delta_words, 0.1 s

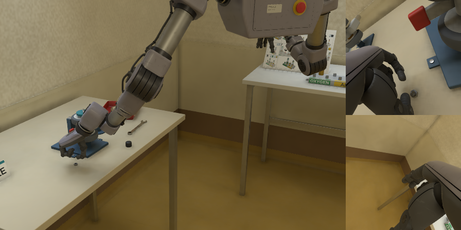R 450 412 1908, 0 100 0, -33 0 94, 96, tips 15 -12 123, 26 105 124, 5 106 125, -16 106 122, -40 102 103. L -375 709 1330, 0 100 0, 98 0 -18, 11, tips 16 -28 109, 23 -65 109, 5 -44 74, -11 -40 66, -27 -38 60. Base. Camera 737, 0 37 93, 100 0 0

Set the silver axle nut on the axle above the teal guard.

R right 0 L down 1 tipaway 0 open 1t500500500i500500500m500500500r500500500l500501499 B500500500
